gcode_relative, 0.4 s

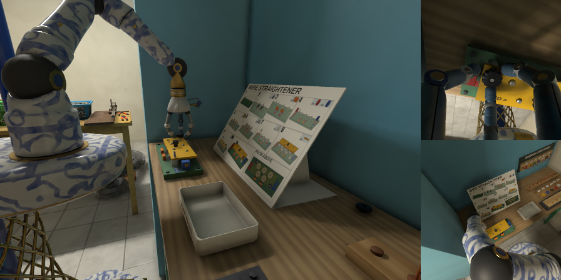R 424 194 67, 1 0 -100, -25 -97 0, 35, tips 0 -26 146, 22 13 146, -22 12 146. Base. Camera 285 -586 280, 31 90 -29, 95 -32 1

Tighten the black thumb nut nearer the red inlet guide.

G91 G1 X0.5 Y-0.3 Z-0.5 A-0.1 B0.0 C48.8 S35.3
M100 (middle) 0.2 0.9 0.1
